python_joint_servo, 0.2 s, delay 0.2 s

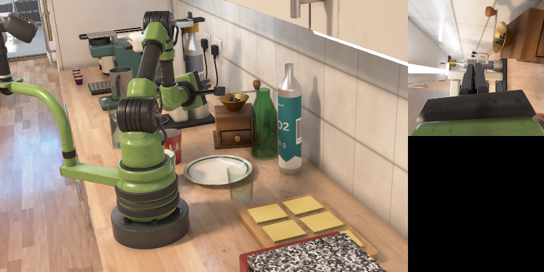R joints -16 48 127 46 -99 102, 416 70 219, 100 1 -7, -6 -30 -95, 3. Camera -893 -658 653, 81 46 -37, 47 -88 -7
arm.servo_j([-0.280, 0.843, 2.223, 0.801, -1.720, 1.773])
arm.gripper.move(0.003)

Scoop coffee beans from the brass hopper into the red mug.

arm.servo_j([-0.180, 0.855, 2.236, 0.416, -1.752, 1.814])
arm.gripper.move(0.000)
